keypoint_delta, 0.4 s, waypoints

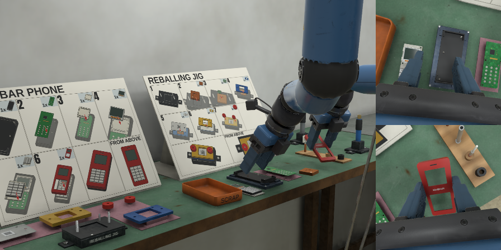R 376 339 1528, -16 87 47, 95 0 32, 47. L 165 352 1333, -38 83 40, 73 1 68, 52. Base. Camera 406, 0 18 98, 100 0 0

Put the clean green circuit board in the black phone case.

R500500501511501503489501496 L579506593496497503497498502 B500500500
